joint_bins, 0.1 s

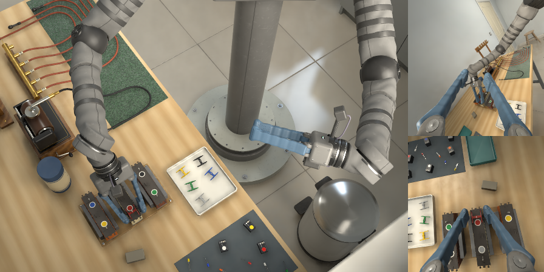R joints 41 46 -33 78 91 -83 2, 667 -378 847, 41 28 -87, 55 -83 -1, 38. L joints 56 9 -29 64 152 -102 -82, 580 -64 1144, -31 -95 2, -67 20 -71, 40. Camera 1076 -195 2090, -46 1 -89, 1 100 0

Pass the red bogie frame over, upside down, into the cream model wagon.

128 128 128 129 129 127 129 77 128 128 128 128 128 128 128 82
